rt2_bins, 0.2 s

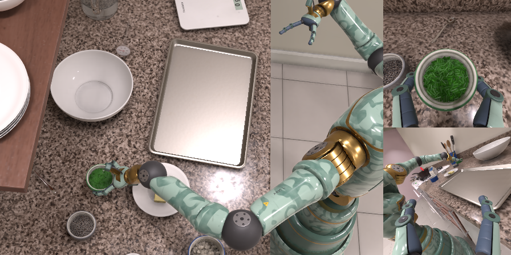R 382 -101 129, -18 98 -10, 91 13 -39, 83, tips 0 -50 96, 0 49 97. L 396 570 59, 61 46 -64, 60 -80 0, 61, tips 0 36 96, 0 -36 97. Camera -59 804 1337, 30 -35 -89, -64 -76 9

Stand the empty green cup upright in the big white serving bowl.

0 128 128 128 128 128 128 0 128 128 128 128 128 128 123 124 138 128 128 128 113 128 128 128 128 128 128
